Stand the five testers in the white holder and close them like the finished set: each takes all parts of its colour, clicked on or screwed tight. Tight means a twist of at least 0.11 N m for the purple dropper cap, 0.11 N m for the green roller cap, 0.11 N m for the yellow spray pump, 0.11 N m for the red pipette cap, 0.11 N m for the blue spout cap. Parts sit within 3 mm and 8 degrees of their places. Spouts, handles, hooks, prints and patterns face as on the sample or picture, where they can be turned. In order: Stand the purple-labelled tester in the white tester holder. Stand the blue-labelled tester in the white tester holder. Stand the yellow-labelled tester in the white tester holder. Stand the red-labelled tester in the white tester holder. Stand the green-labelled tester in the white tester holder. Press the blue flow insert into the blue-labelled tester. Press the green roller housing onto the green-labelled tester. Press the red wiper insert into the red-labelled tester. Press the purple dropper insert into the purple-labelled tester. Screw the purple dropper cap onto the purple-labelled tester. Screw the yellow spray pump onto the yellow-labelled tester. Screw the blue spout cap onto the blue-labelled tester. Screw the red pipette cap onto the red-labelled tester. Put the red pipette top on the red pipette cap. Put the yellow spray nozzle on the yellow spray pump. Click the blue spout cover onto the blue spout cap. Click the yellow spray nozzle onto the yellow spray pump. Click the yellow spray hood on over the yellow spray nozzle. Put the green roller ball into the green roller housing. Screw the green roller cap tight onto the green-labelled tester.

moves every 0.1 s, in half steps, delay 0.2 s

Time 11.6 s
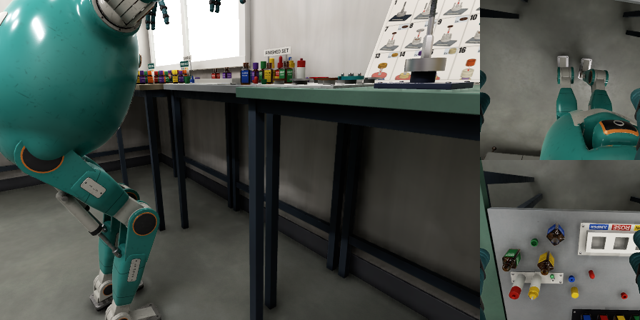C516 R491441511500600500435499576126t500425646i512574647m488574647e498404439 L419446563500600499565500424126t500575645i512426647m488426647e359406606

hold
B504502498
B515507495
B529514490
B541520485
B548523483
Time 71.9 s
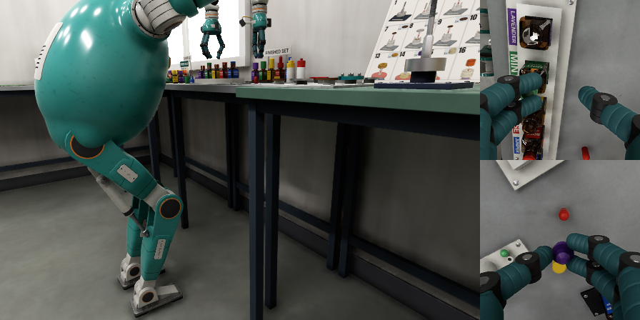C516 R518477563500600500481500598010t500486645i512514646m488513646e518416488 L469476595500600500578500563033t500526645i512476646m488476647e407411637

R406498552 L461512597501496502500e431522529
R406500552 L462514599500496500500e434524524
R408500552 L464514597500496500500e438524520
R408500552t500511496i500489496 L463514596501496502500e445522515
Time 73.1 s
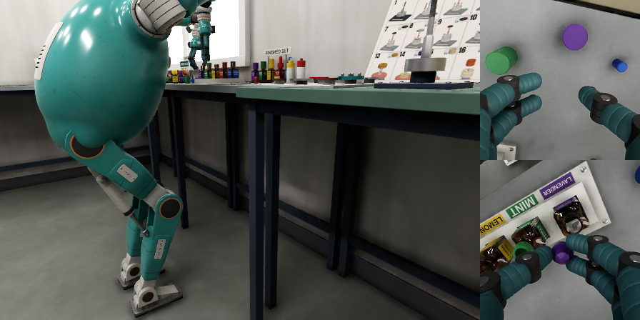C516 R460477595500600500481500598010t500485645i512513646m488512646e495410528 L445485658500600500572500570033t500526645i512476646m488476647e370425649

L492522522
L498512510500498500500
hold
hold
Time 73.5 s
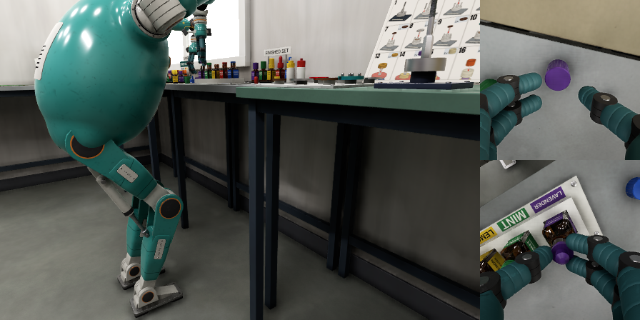C516 R457479597500600500481500598010t500485645i512513646m488512646e492411531 L441491667500600500570500571033t500526645i512476646m488476647e368427650

hold
hold
R502506499 L499516498
R502512499 L499530498
R502518499 L499534498
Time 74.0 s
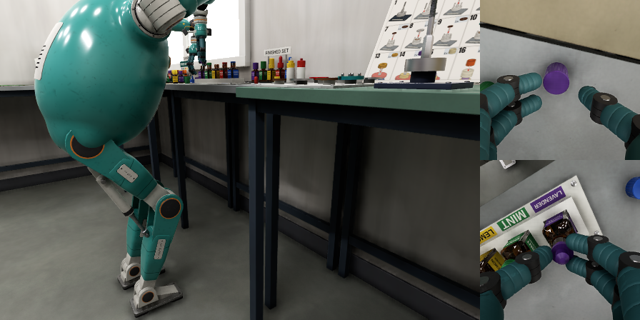C516 R457479597500600500481499598010t500485645i512513646m488512646e492411531 L441492667500600500570500572033t500526645i512476646m488476647e368427650

R500518500 L499528498t500496500i500504500m500504500
L500518500t500495500m500505500
R500502500 L500508500t500495500i500504500m500505500
R500500500 Lt500495500i500504500m500505500
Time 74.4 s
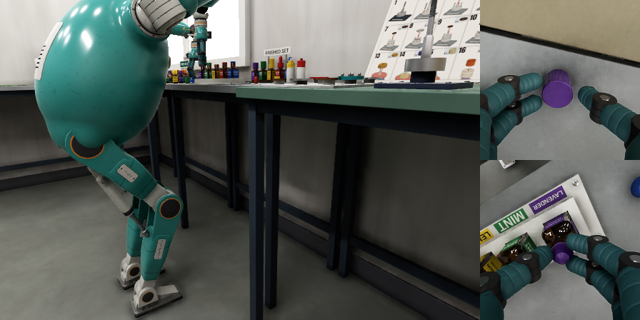C516 R457483596500600500481500598010t500485645i512513646m488512646e493412531 L441498667500600500570500572030t500524645i512477646m488477647e368429650

L500502500t500495500i500504500m500505500
Lt500499500i500504500m500505500
Lt500497499i500501500m500502499
Rt500509496i500493497m500494498 L500498500t500492497i500504498m500505498
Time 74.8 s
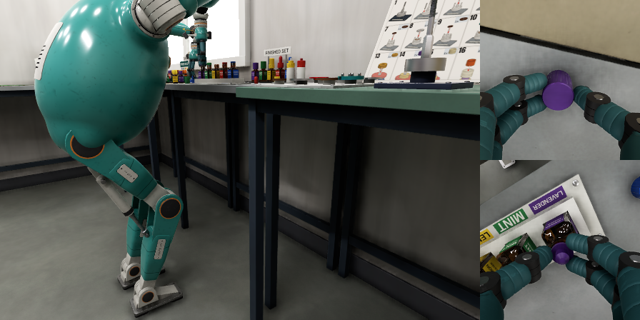C516 R457483596500600500481500598010t500485645i512513646m488512646e493412531 L441499667500600500570500572022t500520646i512481647m488481647e368429650

R500502500t500503499i500497499m500498499 L500488497500494500500t500487495i500507497m500508497
Rt500499500i500501500m500501500 L502474493500484500500t500486495i500509497m500510497
Rt500498500i500502500m500502500 L503462482500476500500i500510497m500510496
Rt500497500i500503500m500503500 L505454472500470500500
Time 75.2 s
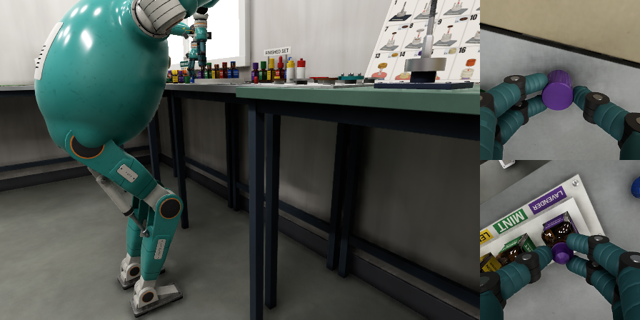C516 R457483596500600500481500598011t500485645i512514646m488513646e493412531 L441497666500600500567500574020t500518645i512481646m488482647e368429650

Ri500503500m500503500 L509446464500466500500
Rt500498500 L510440458500466500500m500510497e505478493
Rm500502500 L510442458500466500500e506474492
Rm500502500 L509450461500466500500
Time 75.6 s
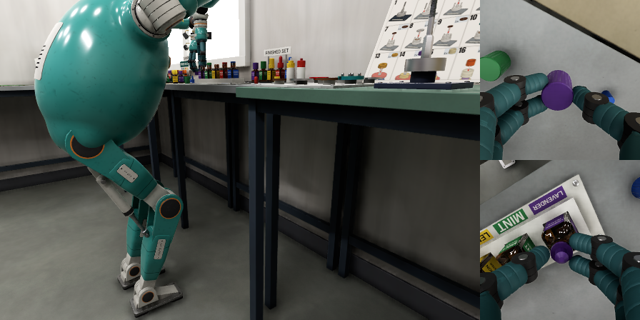C516 R457483596500600500481500598018t500482646i512517647m488516646e493412531 L443486660500600500548500588019t500518645i512481646m488482646e368426650

R500494500 L509460467498466501500
R500486500t500504500i500496500m500496500 L507466474498466501500
R500488500t500505500i500495500 L505474481500466500500
Rt500505500i500495500m500495500 L503482485500468500500
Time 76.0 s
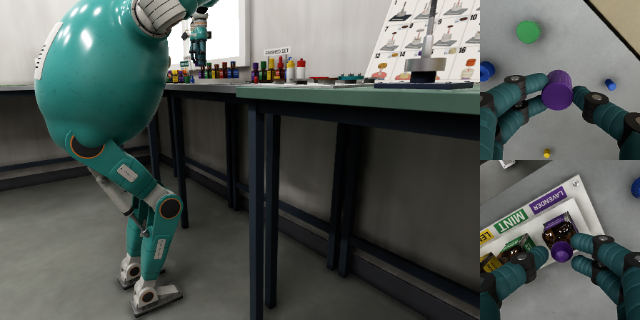C516 R457482596500600500481500598020t500481646i512518647m488518647e493412531 L445476652500600500524500597019t500518645i512481646m488482646e369422648

Rt500505500i500495500m500495500 L501490492500480500500
R500500500t500505500i500495500m500495500
Rt500505500i500495500m500495500
Rt500505500i500495500m500495500
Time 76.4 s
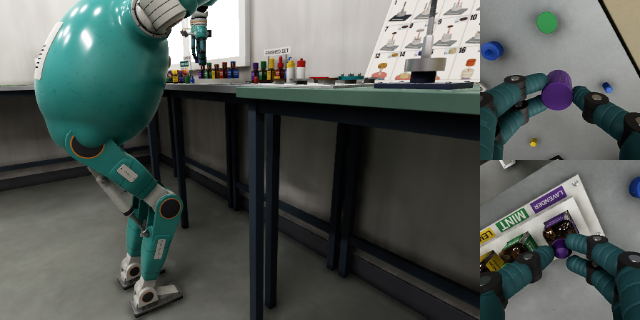C516 R457481596500600500481500598008t500487646i512512647m488512647e493412531 L445472649500600500505500600019t500518645i512481646m488482646e370420648

Rt500503499i500497499m500498499
Rt500507496i500494497m500494497
R500508500t500512494i500490495m500491495
R500516500t500512494m500490495
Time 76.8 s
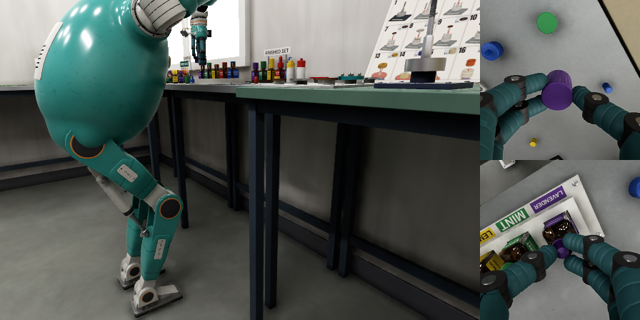C516 R457481596500600500481499598004t500489646i512511648m488511647e493412531 L445472649500600500506500600019t500518645i512481646m488482646e370420648

R500520497
R502524499
R502526499
R502528499
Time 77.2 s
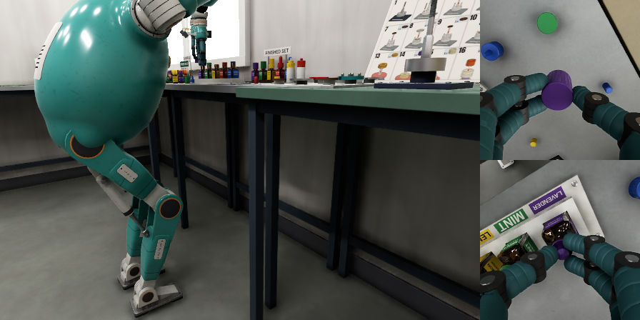C516 R457482596499600502481498598003t500490645i512511647m488511646e494412531 L445472649500600500506500600019t500518645i512481646m488482646e370420648

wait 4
L503500503
hold
L503502503
hold
hold
R502520499
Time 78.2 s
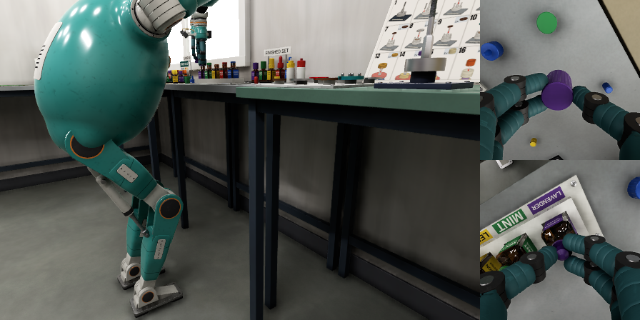C516 R457482597499600502481498598003t500490645i512511646m488511646e494412531 L445472649500600500506500600019t500518645i512481646m488482646e370420648

R502512499t500507497i500494498m500494498
R502506499t500497499i500502499m500502499
R502502499t500491501i500507500m500507500
Rt500490501i500508500m500508500
R500500500t500491502i500508501m500508501
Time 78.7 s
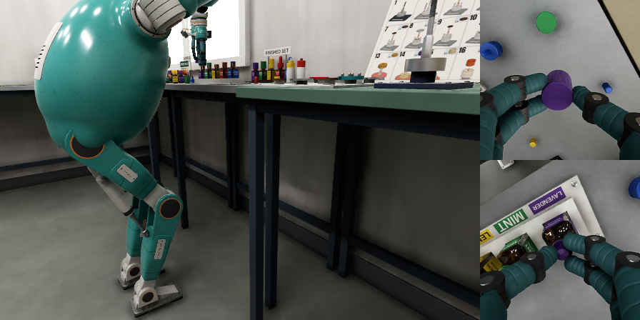C516 R457482596499600501481499598004t500489644i512511646m488511646e494412531 L445473649500600500506500600019t500518645i512481646m488482646e370420648

Rt500496501i500504501m500503501
R500496500t500499500i500501500
R500484500t500501500
R505470496500498500500t500496500i500504500m500504500e497484490 L500500497500498500500
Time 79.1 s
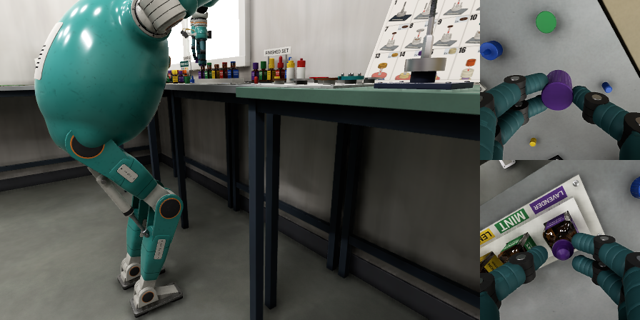C516 R457482596500600500481500598022t500480646i512519647m488519646e494412531 L445472649500600500506500600019t500518645i512481646m488482646e370420648

R523468484500484500500t500495500i500506500m500506500e512484474 L503500485500490500500
R546474467500470500500t500495500i500505500e535494458 L507498468500482500500
R565482454500464500500e551502445 L515496446500480500500
R576488445498464501500e556508436 L518498428500480500500
